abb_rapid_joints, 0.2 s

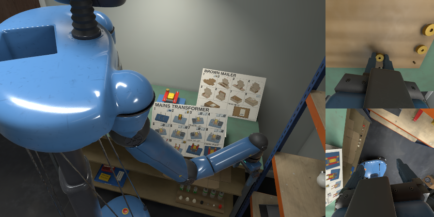R joints 3 27 81 0 -108 -3, 590 -241 1027, 0 0 -100, 0 -100 0, 94. L joints 83 7 85 0 -92 -44, 131 611 890, 0 0 -100, 63 -78 0, 23. Torso joints 829. Base. Camera -17 -650 1936, 31 69 -65, 93 -38 4
T_ROB_R: MoveAbsJ [2.9,27.0,81.2,0.0,-108.2,-2.9], vmax, fine, tool0;
T_ROB_R: g_MoveTo 94.0;
T_ROB_L: MoveAbsJ [82.9,6.9,85.5,0.3,-92.4,-44.0], vmax, fine, tool0;
T_ROB_L: g_MoveTo 23.0;
Set_torso [829.1];
Set_base [0.0,0.0,0.0];

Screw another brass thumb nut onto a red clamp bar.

T_ROB_L: MoveAbsJ [82.5,6.6,89.3,0.3,-95.9,-43.1], vmax, fine, tool0;
T_ROB_L: g_MoveTo 0.2;
Set_base [0.1,0.2,0.0];
